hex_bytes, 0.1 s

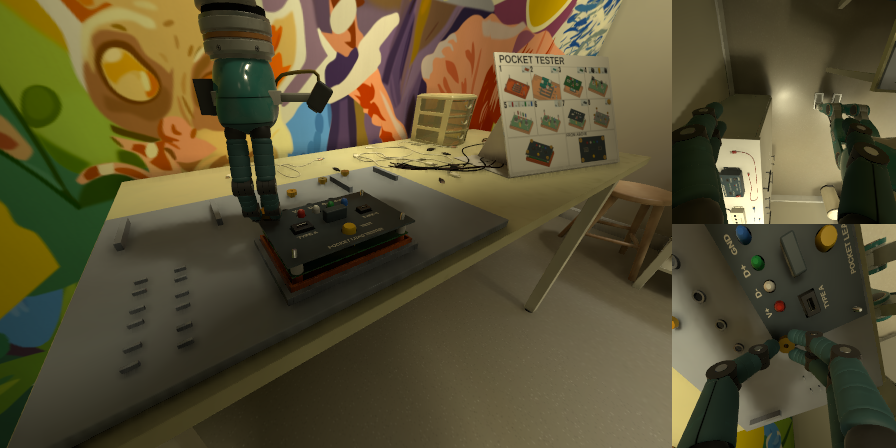R -86 130 264, 1 100 -3, 13 -3 -99, 9, tips 0 -13 145, 12 12 147, -12 12 146. L -557 -180 -146, 0 100 0, 86 0 52, 126, tips 0 75 145, 12 -74 147, -12 -74 147. Base. Head -31 31. Camera 206, 0 51 86, 100 0 0

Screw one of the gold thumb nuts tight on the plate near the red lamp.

8087FF8027FE7DEACFFFF800800800800800800800800800800800800800800800000800800800800800800800800800800800800800800
